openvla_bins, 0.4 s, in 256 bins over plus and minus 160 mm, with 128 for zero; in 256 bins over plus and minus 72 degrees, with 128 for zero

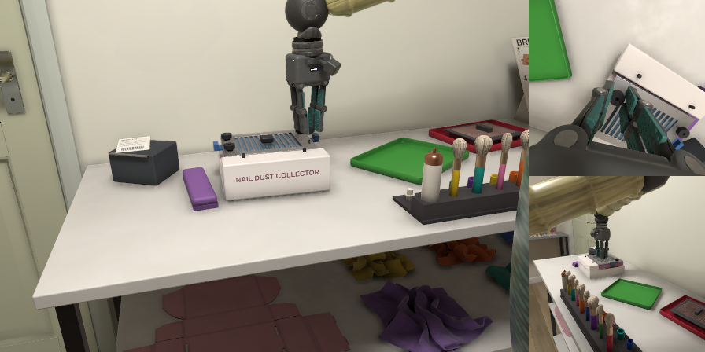R 96 -117 979, 5 93 37, -93 18 -33, 22. Base. Camera 387, -4 -93 -37

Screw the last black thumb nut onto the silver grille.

129 133 139 126 83 111 42 128 128 128
